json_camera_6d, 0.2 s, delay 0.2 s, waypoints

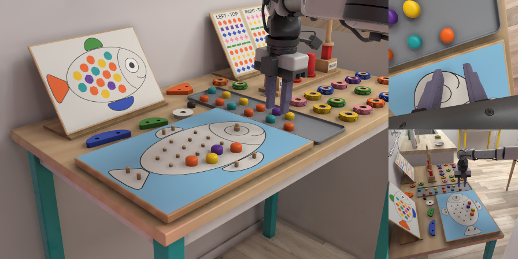R 182 -53 1020, 0 92 40, 61 32 -73, 31. Base. Camera 1200, -1 -92 -40
{"arm": {"position": [0.182, -0.053, 1.020], "rotation": [0.793, -0.240, 0.560, 0.610, 0.315, -0.727], "gripper": 0.031}, "base": [0.000, 0.000, 0.000]}

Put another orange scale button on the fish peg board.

{"arm": {"position": [0.208, -0.053, 1.043], "rotation": [0.742, -0.263, 0.616, 0.670, 0.295, -0.681], "gripper": 0.031}, "base": [0.000, 0.000, 0.000]}
